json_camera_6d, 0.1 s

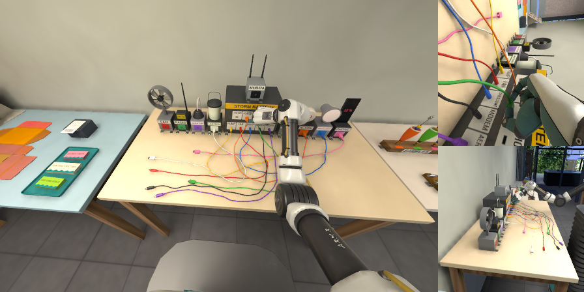R 195 -126 745, 3 -8 100, -100 -7 2, 6, tips 18 32 107, 19 60 109, 6 45 62, -10 43 55, -22 42 51. Base. Camera 582, -1 -68 -74
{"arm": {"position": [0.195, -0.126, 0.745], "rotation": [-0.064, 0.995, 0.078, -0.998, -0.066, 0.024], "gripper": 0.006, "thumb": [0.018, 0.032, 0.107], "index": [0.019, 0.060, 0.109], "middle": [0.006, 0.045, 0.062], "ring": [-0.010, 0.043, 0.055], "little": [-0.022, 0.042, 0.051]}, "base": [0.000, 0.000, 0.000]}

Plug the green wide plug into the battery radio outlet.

{"arm": {"position": [0.195, -0.126, 0.745], "rotation": [-0.034, 0.997, 0.069, -0.999, -0.036, 0.031], "gripper": 0.000, "thumb": [0.019, 0.042, 0.102], "index": [0.020, 0.049, 0.103], "middle": [0.006, 0.045, 0.062], "ring": [-0.010, 0.043, 0.056], "little": [-0.021, 0.042, 0.051]}, "base": [0.000, 0.000, 0.000]}
